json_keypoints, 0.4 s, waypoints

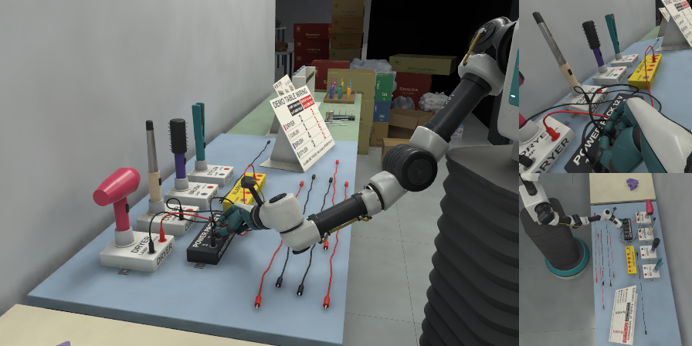R 659 -255 856, 80 -9 -59, -9 -100 3, 1, tips 18 35 107, 18 57 109, 7 45 63, -10 43 56, -22 42 51. Base. Camera 679 758 1379, -12 -93 -34, -99 13 0
{"arm": {"points": [563.5, -243.8, 927.0, 660.5, -244.2, 855.5, 658.5, -265.3, 856.0], "thumb": [17.7, 34.8, 106.7], "index": [18.3, 57.3, 108.6], "middle": [6.5, 44.7, 62.9], "ring": [-9.8, 43.2, 55.5], "little": [-22.1, 41.6, 51.0]}, "base": [0.0, 0.0, 0.000]}

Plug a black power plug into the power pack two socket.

{"arm": {"points": [558.4, -240.2, 918.3, 654.6, -241.1, 846.0, 652.7, -261.0, 846.4], "thumb": [20.4, 54.8, 93.7], "index": [23.3, 38.3, 95.6], "middle": [6.5, 44.7, 63.0], "ring": [-9.9, 43.5, 55.3], "little": [-21.5, 41.0, 51.9]}, "base": [-0.1, 0.0, -0.001]}
